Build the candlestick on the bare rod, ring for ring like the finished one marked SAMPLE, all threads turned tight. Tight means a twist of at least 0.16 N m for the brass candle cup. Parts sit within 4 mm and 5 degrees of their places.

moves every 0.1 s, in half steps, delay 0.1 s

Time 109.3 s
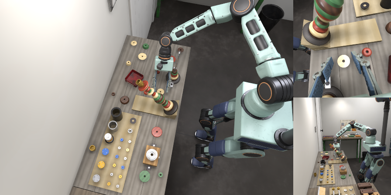C565 R518762381495584447401500511058e597657420

hold
hold
hold
R500510500
R500520500
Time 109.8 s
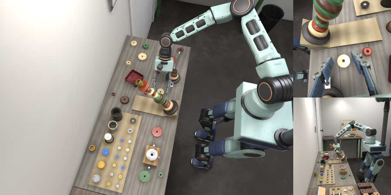C565 R518762381494585447401500511058e597657420

R498524501
R500524500501500502493
R500516500
R500508500
hold
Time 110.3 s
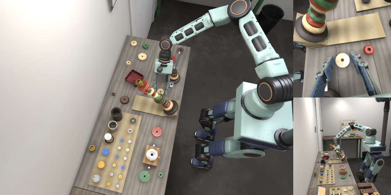C565 R518767382494585447401500511051e595660420

hold
R500500500500500500490
R500500500500500500490
R500500500500500500483
hold
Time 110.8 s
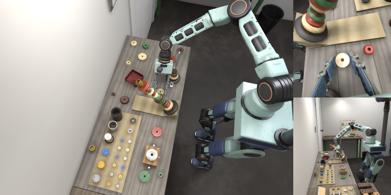C565 R518768381494585447401500511041e595660420

hold
hold
R500498500
R498484501500502500500
R497466502500504500500
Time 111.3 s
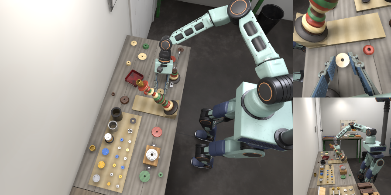C565 R518767381494585447401500511039e595660420

R491442507500508500500e516466498
R486422511499514498500e522456495
R484408515499520498500e527444492
R485408520500524500500e533440490
R488408520500526500500e536440487
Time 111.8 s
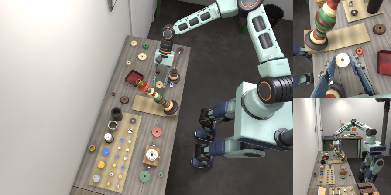C565 R515748384487585449403500524039e600649419

R492412519497528500500
R496412521497530500500
R503414520498528501500
R510416520500528500500
R516418520500528500500
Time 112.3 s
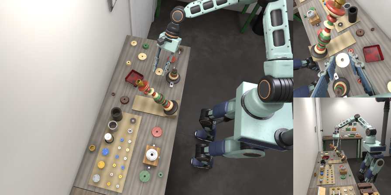C565 R514723390473585454413500549039e612632414

R525418521500528500500
R533418525499528498500
R544424527497526500500
R551430529497524500500
R561446536500520500500
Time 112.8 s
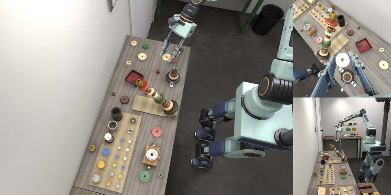C565 R523701397462585463429500571039e628614402

R567468539500516500500e566486468
R561502538497510500500e553506489
R548528531e534514504
R525532519e516514510
R508528507502500499500e505510509
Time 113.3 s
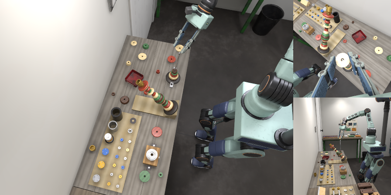C565 R538699406458584466437500578039e643611395

R501522502e497504505
R500516500
R500510500
hold
hold
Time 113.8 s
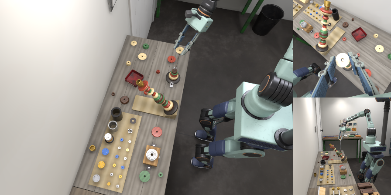C565 R539703406459585467437500578039e643613397

hold
R500512500
R500528500
R500548500
R500564500
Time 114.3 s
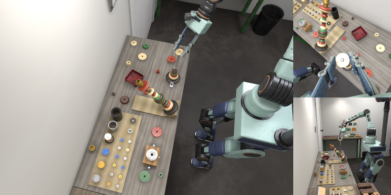C565 R539707406459585467437500578039e643614398

R498578501
R500586500
R501586502
R501584502
R501584502
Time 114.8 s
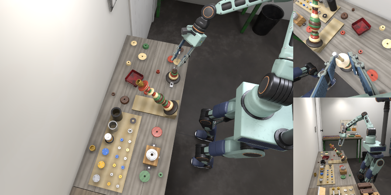C565 R539730406458584466437500578039e639623407

R500578500
R500560500
R500540500502500499515
R500520500
hold
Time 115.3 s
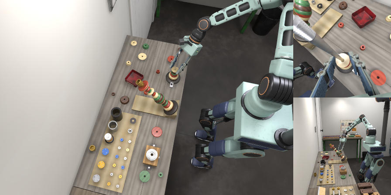C565 R539747407459585467437500578047e635633414

hold
hold
hold
R509496511
R519492521
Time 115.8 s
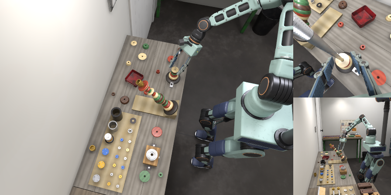C565 R539747407459585467437500578054e635633414

R528486542
R528488562498500501509
R515500577e518536514
R497514584500500500515e496548524
R482532583
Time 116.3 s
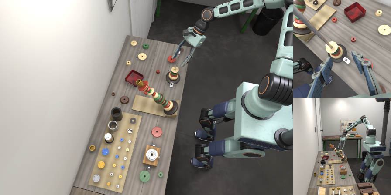C565 R544744420459585466437500578062e641637415

R475548575
R476558560
R480560546
R488550527
R493536511
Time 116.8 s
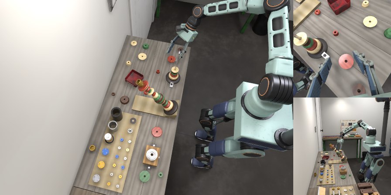C565 R539759439459585466437501578069e632654422

R497518502
hold
hold
hold
R501510502
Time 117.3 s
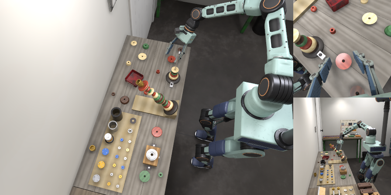C565 R538762440459585467437500578069e630657423

R501520502
R500524500
R499522498500500500493
R500516500
hold
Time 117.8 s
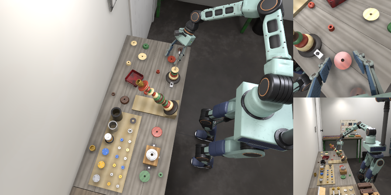C565 R538767440459585467437500578067e629660424

R500502500
R500500500500500500478
hold
hold
hold
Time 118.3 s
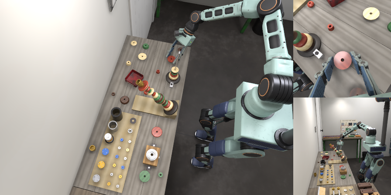C565 R538767440459585467437500578051e629661424

hold
hold
R500498500
R500486500
R500468497500498500500
R501440492500496500500
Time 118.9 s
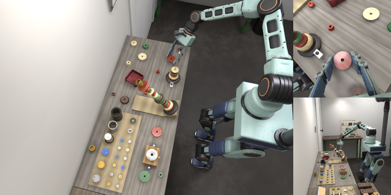C565 R538766440459585467437500578050e630660423

R499418486500494500500
R499404483500492500500
R500402477498490501500e514448482
R500402477498488501500e512450480
R500402477497488500500e507450479
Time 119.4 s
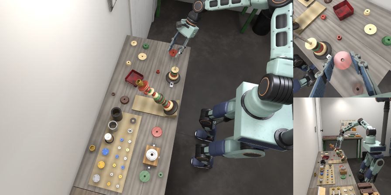C565 R538744436461585465433499574050e633645419

R499402476499488498500e504452479
R499402473500488500500
R499404470498488501500
R501404469497488500500
R500406462497488500500
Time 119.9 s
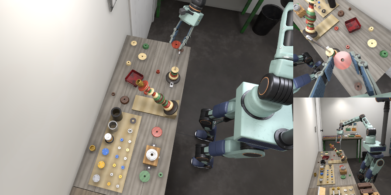C565 R538720430464585462426499567050e634631413

R498414453498490501500
R500432439500492500500
R501454430499494498500
R499488434497496500500
R499516447
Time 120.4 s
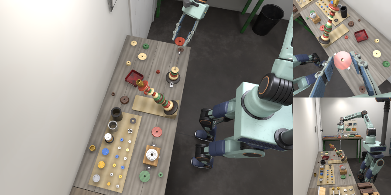C565 R538697414469585458420500560050e636618403

R501526469
R501524489
R500520500
R500518500e503512510
R500510500
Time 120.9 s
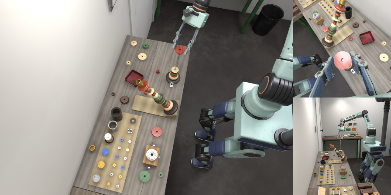C565 R538702407469585457419500559050e637617403

hold
hold
hold
R500512500
R500526500
R500546500
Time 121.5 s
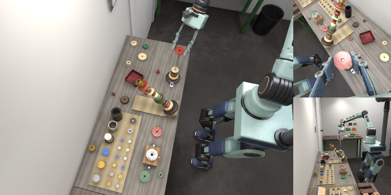C565 R538704407469585457419500559050e638619404

R500560500
R500574500
R500578500
R500582500
R500580500
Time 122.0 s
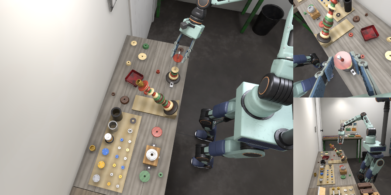C565 R538719407469584457419500559050e636626410

R500580500
R501574502
R501556502
R500536500503500500514
R500516500
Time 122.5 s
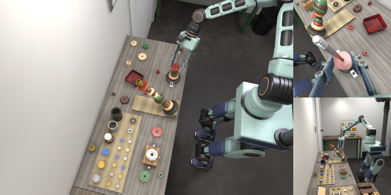C565 R538742407469584457419500559050e632637416

hold
hold
R500500500
hold
hold
R496484495
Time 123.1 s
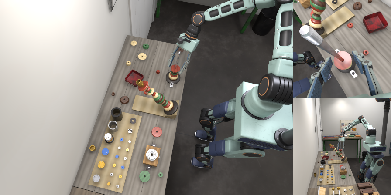C565 R538744407469585458419500559065e632637416

R490464487500498500500
R483442472500496500500e499472486
R477426457499494498505
R479424441499494498500
R480432426498492501500
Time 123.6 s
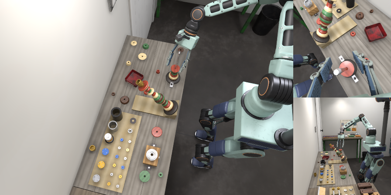C565 R534730399470585457418500557070e631630413

R483448411498492501500
R487464403498490501500
R489480396500490500500
R493492394499490498500
R493502394497488500500
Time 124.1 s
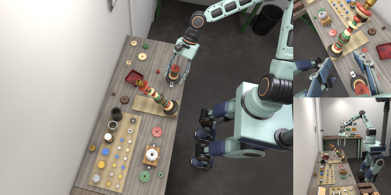C565 R531719373474585455413500550070e627618405

R492510397498488501500
R491514395498490501500
R489514396498490501500
R485516397498488501500
R481518398500488500500
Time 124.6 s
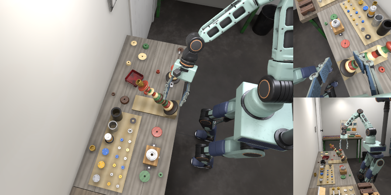C565 R528722344479585452408500540070e614614401

R475518397500488500500
R472518400500488500500
R467522404498488501500
R463526404498490501500
R461532406500490500500
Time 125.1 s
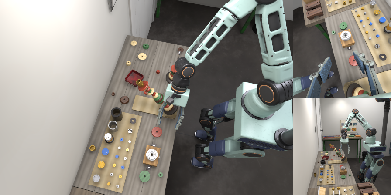C565 R521727319484585449405500530070e589614393

R458534408500490500500
R455540411498490501500
R454544416500490503500
R456550418501490502500
R457554419501492502500
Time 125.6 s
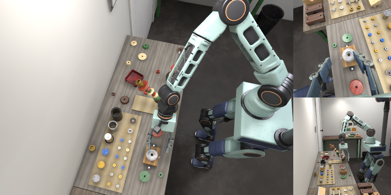C565 R510738293490584448402500520070e563622379

R456556422500494500500
R458558424498494501500
R459562428500494503500
R462560436501494502500
R472548455
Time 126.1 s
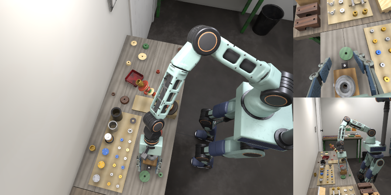C565 R499754271494584447401501512070e543638362

R484534477
R493518491500500503500
hold
hold
hold
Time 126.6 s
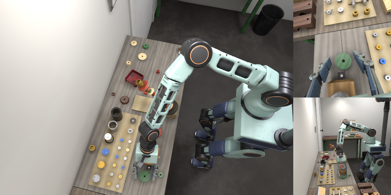C565 R494762264494585447401500511070e538646355

hold
R500510500
R498520501
R497524500
R499522498500500500494
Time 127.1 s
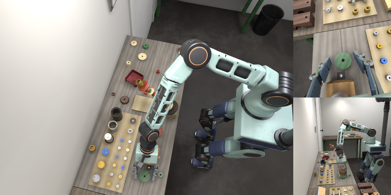C565 R494765264494585447401500511070e538647355

R500516500
hold
hold
R500500500500502500478
hold
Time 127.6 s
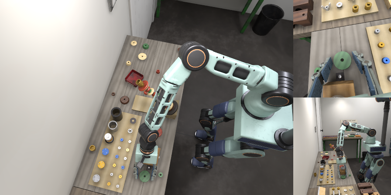C565 R494767264494585447401500511062e537650354

R500500500500500500500
hold
hold
hold
R500498500
R500486500
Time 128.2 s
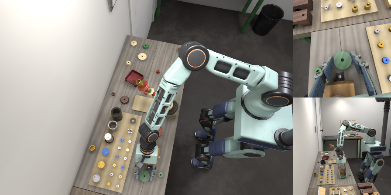C565 R494767264494585447401500511053e537649354

R501466502
R503438510500502500500
R506418521500506500500
R513416538500506500500
R517424558499506498500
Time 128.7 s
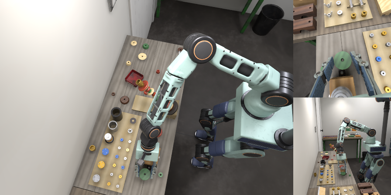C565 R495755267492585447401499514053e541639357

R523432574499508498500
R529442585499510498500
R528454587499510498500
R529460592500510500500
R529462592500510500500
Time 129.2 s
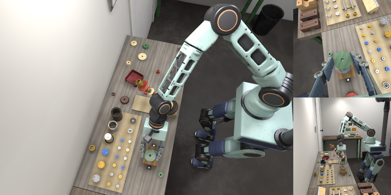C565 R501737287488584448403500522053e558623373

R529464592500510497500
R529466592500510497500
R529468595499512498500
R530468593500512500500
R530468593500512500500
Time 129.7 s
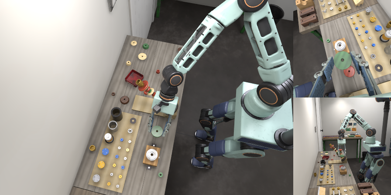C565 R509727313482585450406500533053e579615388

R529470592500512497500
R529470595499512498500e587496533
R529470595500512500500e586498529
R529470595500510500500e582496520
R529468595500510500500e578496512
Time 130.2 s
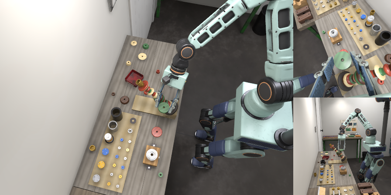C565 R517719337477584452410500543053e604612397

R528470593500510500500e573500509
R529472595500512497500e568502505
R529472595500510497500e561504503
R529472595500510500500e556504499
R529472595500508500500
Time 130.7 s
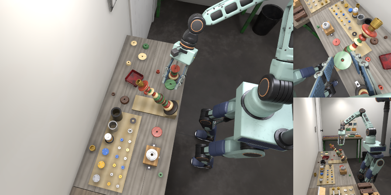C565 R526710366472585455415500553053e624612400

R529472595500508500500
R527474596502506499500
R529476595502504499500
R528478593500504500500
R524484583
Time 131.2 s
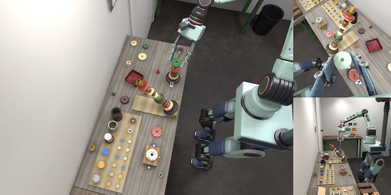C565 R534702392469585457419500558053e636614400

R518492565
R510502538
R503512513
R500516503
R500516500
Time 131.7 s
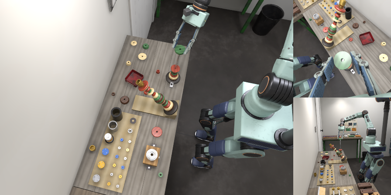C565 R538701407468584457419500559053e638618403

R500510500
hold
hold
hold
R498512501
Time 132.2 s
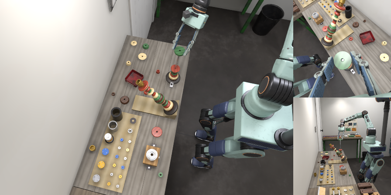C565 R538703407469585457419500559053e638619404

R498524501
R498540501
R498554501
R498572501
R498576501
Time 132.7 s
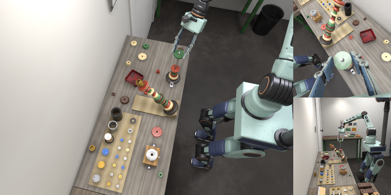C565 R538712407468585457419500559053e637622406

R498578501e491540527
R498576501e491540527
R498574501e489538524
R498568501e488534520
R498552501
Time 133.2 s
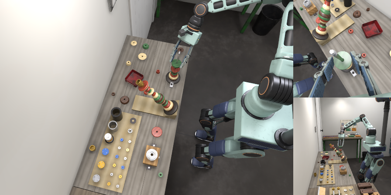C565 R538733407468584457419500559053e635633414

R498534501502500499513
R498516501
hold
R503500500
hold
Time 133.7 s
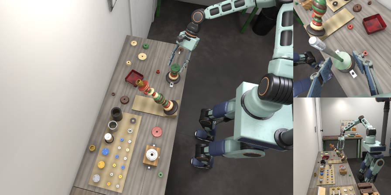C565 R538741407469585457419500559066e633637416

hold
hold
R495486491
R487470480
R473452463
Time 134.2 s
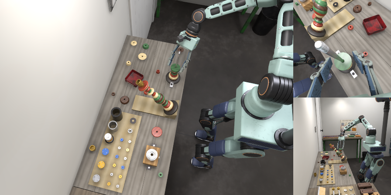C565 R538739406469585457419500559066e633636416

R459444451500500500497
R438450444
R422466447
R407484456
R400502464
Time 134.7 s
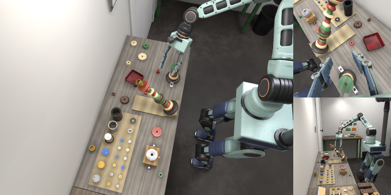C565 R524727393469585458419500559063e623627412

R398518471
R403532474
R405542473
R411548471
R417554469e419552495
